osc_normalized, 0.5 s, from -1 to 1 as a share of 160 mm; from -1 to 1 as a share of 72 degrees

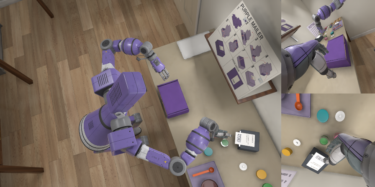R 671 -312 119, 82 -43 -38, -34 18 -92, 24, tips 15 27 125, 21 66 126, 4 67 126, -13 67 122. L 411 215 148, 8 -19 -98, -36 91 -21, 80, tips 15 1 124, 21 -94 125, 4 -94 125, -13 -94 121. Base. Camera 305 -447 1599, -4 37 -93, 95 -28 -15

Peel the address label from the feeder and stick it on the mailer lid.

[0.104, -0.062, -0.107, 0.001, -0.003, -0.004, 0.50, 0.000, 0.000, 0.000, 0.000, 0.000, 0.000, 0.000, 0.000, 0.000, 0.000, 0.000, 0.000, 0.000, 0.000, 0.000, 0.000, 0.000, 0.000, -0.67, 0.000, 0.000, 0.000, 0.000, 0.000, 0.000, 0.000, 0.000, 0.000, 0.000, 0.000, 0.000, 0.000, 0.000, 0.000]
